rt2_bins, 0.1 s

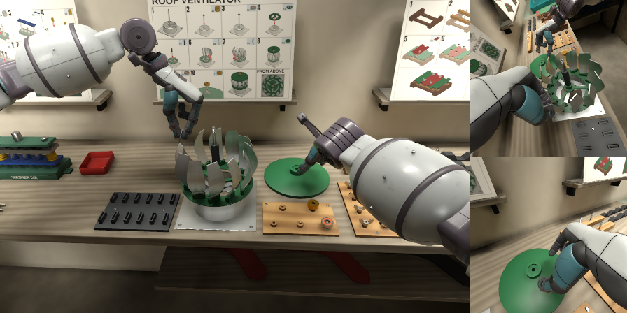R 940 -153 68, 22 49 -84, 91 -41 0, 38, tips 21 18 153, 21 98 154, 8 54 93. L 785 172 186, -23 8 -97, -56 80 19, 0, tips 22 -49 152, 25 -66 155, 9 -56 79. Base. Camera 196 -264 574, 75 36 -55, 41 -91 -3

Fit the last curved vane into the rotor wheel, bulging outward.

0 128 128 128 128 128 128 173 128 128 128 128 128 128 128 128 128 128 126 128 133 129 128 255 128 128 128 128 128 128 128 128 128 128 128 128
